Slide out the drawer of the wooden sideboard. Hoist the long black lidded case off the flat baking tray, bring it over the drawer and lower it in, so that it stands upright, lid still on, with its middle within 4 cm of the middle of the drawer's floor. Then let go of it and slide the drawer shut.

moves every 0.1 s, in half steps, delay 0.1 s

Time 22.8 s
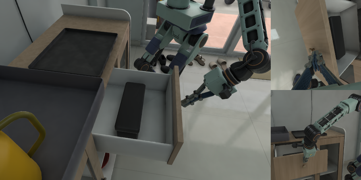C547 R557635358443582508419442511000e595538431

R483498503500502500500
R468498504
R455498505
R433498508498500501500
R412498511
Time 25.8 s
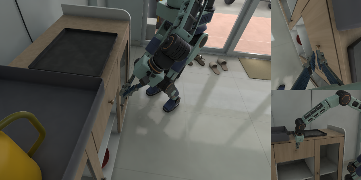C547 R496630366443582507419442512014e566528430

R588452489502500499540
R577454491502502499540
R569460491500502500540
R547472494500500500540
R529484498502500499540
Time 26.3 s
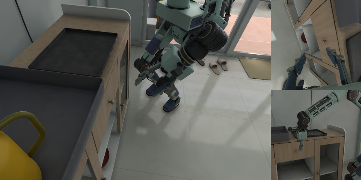C547 R518618364443582508419442512085e578521433

R512492498502500499540
R504498500500500500532
hold
hold
hold
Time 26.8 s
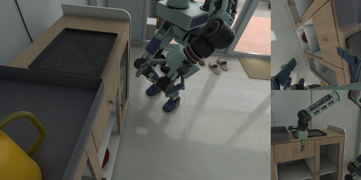C547 R520616363443582508419443512138e580519434

hold
hold
hold
hold
hold
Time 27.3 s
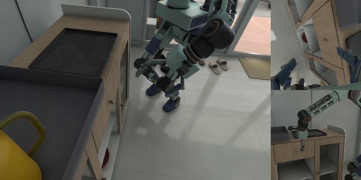C547 R520617363443582508419443512138e579519434

hold
hold
hold
hold
hold
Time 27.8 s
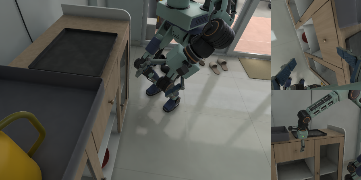C547 R520617363443582508419443512138e579519434

done
